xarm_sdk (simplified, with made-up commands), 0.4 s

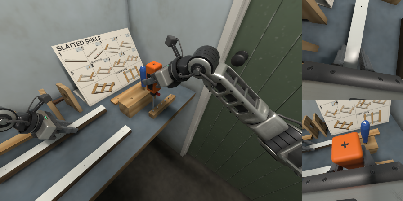R 522 -28 197, 58 58 -58, 71 -71 0, 42. L 445 297 31, 42 -40 -81, -69 -73 0, 33. Base. Camera 123 -5 456, 74 -5 -68, -6 -100 0
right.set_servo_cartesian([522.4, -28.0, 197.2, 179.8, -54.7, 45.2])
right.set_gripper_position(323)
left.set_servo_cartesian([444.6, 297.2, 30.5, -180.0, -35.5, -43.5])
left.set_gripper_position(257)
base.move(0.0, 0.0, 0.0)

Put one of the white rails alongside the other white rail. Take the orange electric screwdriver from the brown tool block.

right.set_servo_cartesian([522.0, -28.2, 198.1, 179.8, -54.7, 45.2])
right.set_gripper_position(11)
left.set_servo_cartesian([444.0, 297.1, 27.8, -179.8, -34.8, -43.6])
left.set_gripper_position(3)
